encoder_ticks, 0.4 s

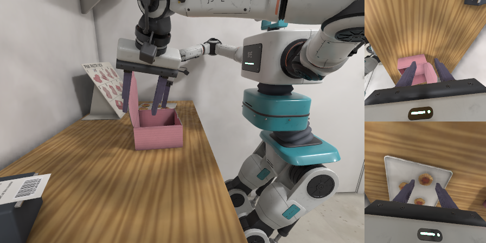R joints 116 60 -121 105 -89 69 -136, 504 -323 39, 24 0 -97, 0 100 0, 72. L joints 125 65 -116 93 121 -70 -56, 522 293 166, 27 -43 -86, 96 23 18, 62. Torso joints 275. Base. Camera 422 812 290, -2 -95 -30, -100 2 -1
3367,2732,673,3248,1031,2833,499,72,3471,2788,727,3110,3425,1254,1415,62,275,0,0,2048

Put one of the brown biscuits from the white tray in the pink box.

3340,2732,666,3248,1009,2807,506,68,3471,2788,727,3110,3425,1254,1415,62,275,0,0,2048
